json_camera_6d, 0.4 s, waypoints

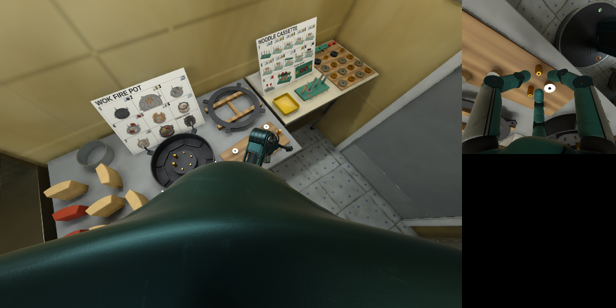R 153 0 791, 0 41 91, -76 59 -27, 34, tips 0 -25 152, 22 13 152, -22 13 152. Base. Camera 802, 0 -41 -91
{"arm": {"position": [0.153, 0.000, 0.791], "rotation": [0.648, 0.696, -0.310, -0.762, 0.589, -0.269], "gripper": 0.034, "thumb": [0.000, -0.025, 0.152], "index": [0.022, 0.013, 0.152], "middle": [-0.022, 0.013, 0.152]}, "base": [0.000, 0.000, 0.000]}

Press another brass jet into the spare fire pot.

{"arm": {"position": [0.152, 0.014, 0.822], "rotation": [0.648, 0.693, -0.315, -0.762, 0.592, -0.263], "gripper": 0.034, "thumb": [0.000, -0.025, 0.152], "index": [0.021, 0.012, 0.152], "middle": [-0.022, 0.013, 0.153]}, "base": [0.000, 0.000, 0.000]}
